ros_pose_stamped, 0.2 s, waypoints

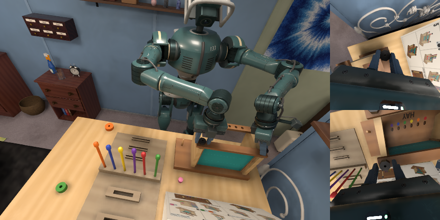R 538 -65 223, 0 1 -100, 18 98 1, 39. L 594 177 223, 30 30 -91, 71 -70 0, 27. Base. Camera 869 -304 719, -71 15 -69, 12 99 9
right_pose: {position: {x: 0.5377, y: -0.0649, z: 0.2229}, orientation: {x: -0.090, y: -0.996, z: -0.003, w: 0.000}}
right_gripper: {position: 0.0386}
left_pose: {position: {x: 0.5938, y: 0.1767, z: 0.2233}, orientation: {x: -0.901, y: -0.376, z: -0.199, w: 0.082}}
left_gripper: {position: 0.0270}
base: {forward: 0.0000, left: 0.0000, turn_left: 0.000}

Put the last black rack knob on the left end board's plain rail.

left_pose: {position: {x: 0.5937, y: 0.1766, z: 0.2236}, orientation: {x: -0.905, y: -0.366, z: -0.200, w: 0.080}}
left_gripper: {position: 0.0004}
